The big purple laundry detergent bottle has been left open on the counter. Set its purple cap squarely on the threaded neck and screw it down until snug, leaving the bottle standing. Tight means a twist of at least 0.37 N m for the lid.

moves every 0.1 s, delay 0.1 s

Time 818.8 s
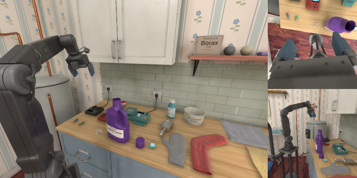C518 R429528417508590542600494492094

hold
R505500499500503501500
R512500497501507503500
R521501495501511505500
R527502494501515507500
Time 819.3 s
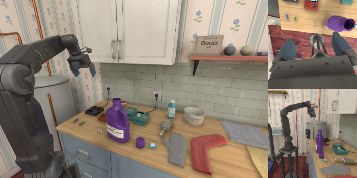C518 R433528416509590542599497485094

R531503493502517508500
R531503492502517508500
R531505492501517508500
R531506493501517508500
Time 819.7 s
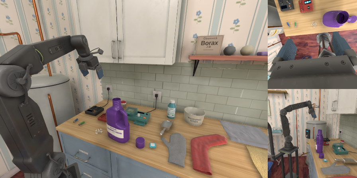C518 R446529413508590542592509462094

R532508493501517507500
R534510492501517507500
R538513490500517508500
R543517489498517508500
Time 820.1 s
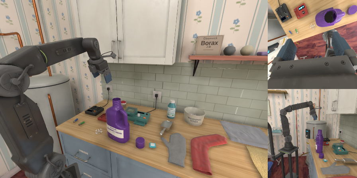C518 R460533410508591541578520441094

R545522488496515507500
R546526488495513506500
R545530488494513505500
R543533488494513505500
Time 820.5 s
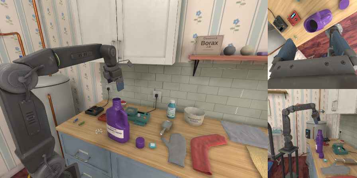C518 R479543405506594535561524425094

R540536489494512505500
R538539490494512504500
R534543491494513504500
R531545491494513504500
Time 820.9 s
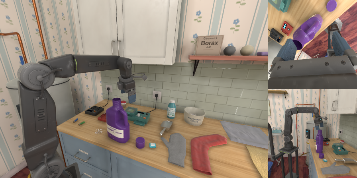C518 R496559401505597525544520413094

R527548492494510503500
R523550494494505502500
R519551495494502501500
R516552495493500501500
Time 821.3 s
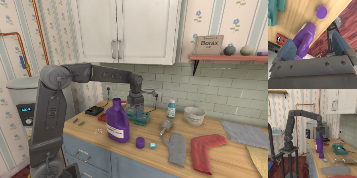C518 R507580398503599516533514407094

R512553496493500501500
R508555497493500501500
R505551498494500501500
R502546499495500501500
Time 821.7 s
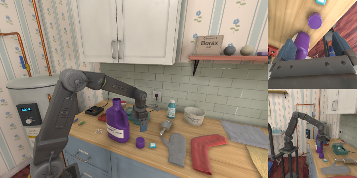C518 R511603396501600506532505406094

R501537500496500500500
R500528500497500500500
R499517500498500500500
R499507500
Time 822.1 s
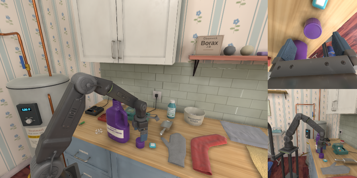C518 R512617396500600500532500405094

hold
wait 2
R500501500500500500483
R500511499
R501522499
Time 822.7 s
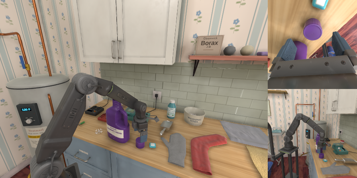C518 R512618396500600500532500405094

R501530500
R500532500
R500526500
R500517500
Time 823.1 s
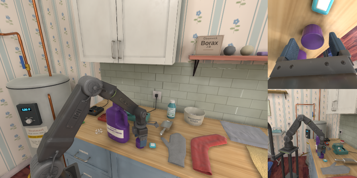C518 R512629396500600500532500405077

R500508500
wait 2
R500499500500500500460
R500499500500500500460
R500500500500500500460
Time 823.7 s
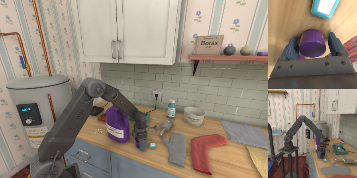C518 R512634396500600500532500405077

hold
R500500500500500500460
R500500500500500500460
R500500500500500500490
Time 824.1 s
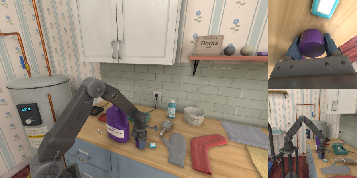C518 R512634396500600500532500405057

R500500500500500500490
R500500500500500500490
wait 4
R500487500500499500500
R500472500500497500500
R501458500500496500500
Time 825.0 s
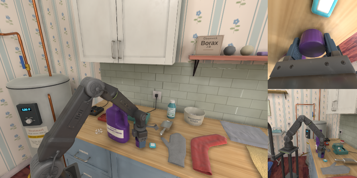C518 R512630396500600500534500406057

R500451500500495500500
R500448500500495500500
R499447501500494500500
R499447501500494501500
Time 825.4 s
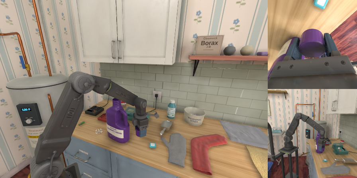C518 R512610396501600500540500408057

R498447501500495501500
R497448501500495500500
R496448502500495500500
R495448503500494500500
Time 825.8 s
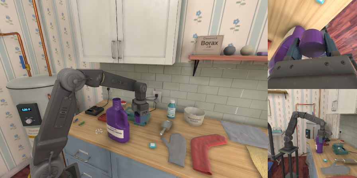C518 R511587396500600500548500412057

R492449505500494500500
R488450507500495500500
R483453509499495500500
R474460513500495500500
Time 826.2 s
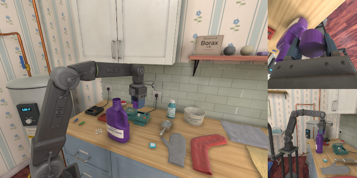C518 R507565398500600500554500416057

R465469518500495500500
R458483521500494500500
R455495522500494501500
R458503521500495501500
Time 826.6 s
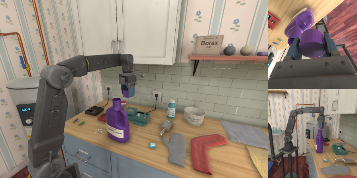C518 R491554406501600500561499421057

R464506519500496500500
R472508514500497500500
R480506510
R489503506501499501500
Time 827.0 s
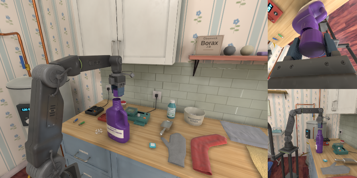C518 R477557413501600500566499424057

hold
hold
hold
R500506500
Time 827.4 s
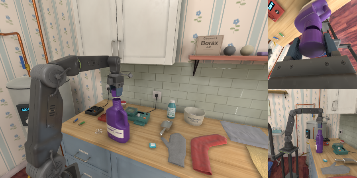C518 R475557414500600500566501425057

R500512499
R500513499
R501511500500501500500
R500508501500506500500
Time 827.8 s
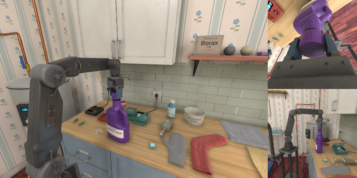C518 R475561414500600500566500425057

R500506500499512500500
R500504500500516500500
R500504500500517500500
R500502500500511500500
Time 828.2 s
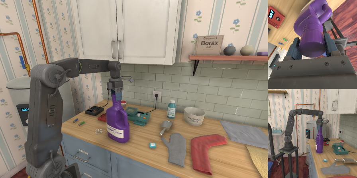C518 R475564414500600500551500414057

hold
R500500500500501500500
hold
hold
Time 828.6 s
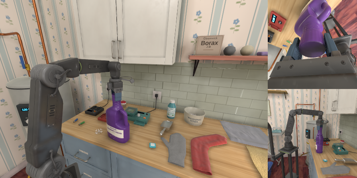C518 R475564414500600500545500411057

R500506500
R500512500
R500514500
R500514500
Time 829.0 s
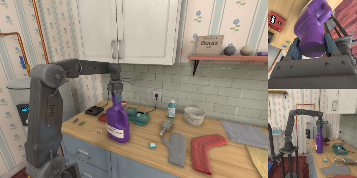C518 R475568414500600500545500411057

R500513500
R500510500500503500500
R500506500500517500500
R500504500500533500500
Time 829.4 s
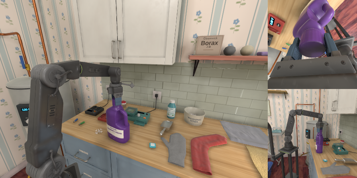C518 R475572414500600500541500409057

R500505500500546500500
R500505500500553500500
R500505500500557500500
R500505500500558500500
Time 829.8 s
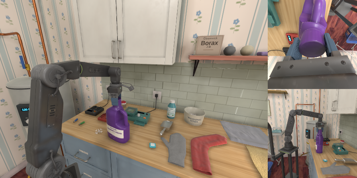C518 R475572414500600500475500403057

R500506500500558500500
R500506500500558500500
R500506500500558500500
R500507500500558500500
